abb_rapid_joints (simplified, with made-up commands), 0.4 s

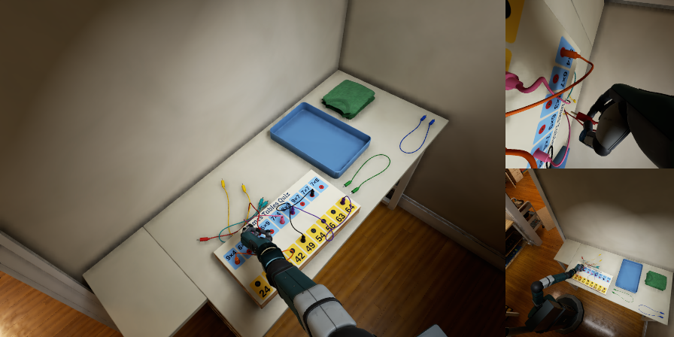R joints 93 17 123 -28 -69, 2 -592 132, -59 -62 -52, 71 -71 3, 1, tips 17 35 106, 19 56 108, 7 45 63. Torso joints 486. Base. Camera 185 -127 1098, -23 -57 -79, -88 46 -8
MoveAbsJ [93.1,17.4,123.5,-27.6,-68.6], v10, fine, tool0;
g_MoveTo 0.8;
Set_thumb [16.9,34.7,106.4];
Set_index [18.5,55.5,108.4];
Set_middle [6.5,45.5,62.9];
Set_torso [485.7];
Set_base [0.0,0.0,0.0];

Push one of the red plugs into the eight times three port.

MoveAbsJ [93.0,20.4,125.2,-35.5,-67.2], v80, fine, tool0;
g_MoveTo 0.0;
Set_thumb [18.4,45.7,101.0];
Set_index [21.0,43.6,101.9];
Set_middle [6.5,45.5,61.9];
Set_base [0.1,0.0,0.0];
